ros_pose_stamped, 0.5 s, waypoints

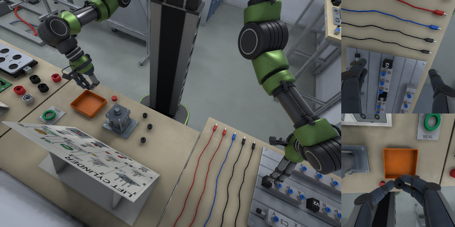R 415 -189 127, 0 -6 -100, -1 -100 6, 13, tips 0 -15 145, 12 15 146, -12 15 146. L 442 594 140, 0 0 -100, -100 0 0, 126, tips 0 75 145, 12 -74 147, -12 -74 147. Base. Camera 807 267 726, -56 -12 -82, -35 93 10
right_pose: {position: {x: 0.4154, y: -0.1894, z: 0.1273}, orientation: {x: 1.000, y: -0.004, z: 0.001, w: 0.028}}
right_gripper: {position: 0.0125}
right_thumb: {thumb_x: 0.0000, thumb_y: -0.0148, thumb_z: 0.1451}
right_index: {index_x: 0.0115, index_y: 0.0149, index_z: 0.1460}
right_middle: {middle_x: -0.0115, middle_y: 0.0147, middle_z: 0.1461}
left_pose: {position: {x: 0.4418, y: 0.5937, z: 0.1395}, orientation: {x: 0.707, y: -0.707, z: 0.000, w: 0.002}}
left_gripper: {position: 0.1261}
left_thumb: {thumb_x: 0.0000, thumb_y: 0.0752, thumb_z: 0.1454}
left_index: {index_x: 0.0115, index_y: -0.0741, index_z: 0.1465}
left_middle: {middle_x: -0.0115, middle_y: -0.0741, middle_z: 0.1465}
base: {forward: 0.0000, left: 0.0000, turn_left: 0.000}

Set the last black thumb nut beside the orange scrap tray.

right_pose: {position: {x: 0.3555, y: -0.2926, z: 0.0644}, orientation: {x: 0.999, y: -0.040, z: -0.003, w: 0.032}}
right_gripper: {position: 0.0004}
right_thumb: {thumb_x: 0.0000, thumb_y: -0.0064, thumb_z: 0.1420}
right_index: {index_x: 0.0115, index_y: 0.0088, index_z: 0.1443}
right_middle: {middle_x: -0.0115, middle_y: 0.0069, middle_z: 0.1434}
left_pose: {position: {x: 0.4417, y: 0.5935, z: 0.1396}, orientation: {x: 0.707, y: -0.707, z: 0.000, w: 0.002}}
base: {forward: 0.0002, left: 0.0002, turn_left: 0.000}
